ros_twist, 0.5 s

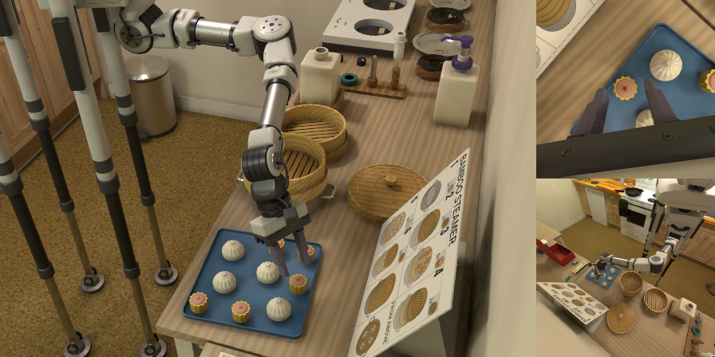R 589 -573 82, 26 -37 -89, -81 -58 0, 46. Base. Camera 537 -1369 972, 0 77 -64, 100 -3 -3

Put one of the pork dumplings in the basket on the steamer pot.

twist: {linear: {x: 0.002, y: -0.005, z: -0.006}, angular: {x: -0.01, y: 0.00, z: -0.02}}
gripper: {position: 0.046}
cmd_vel: {linear: {x: 0.000, y: 0.000}, angular: {z: 0.000}}
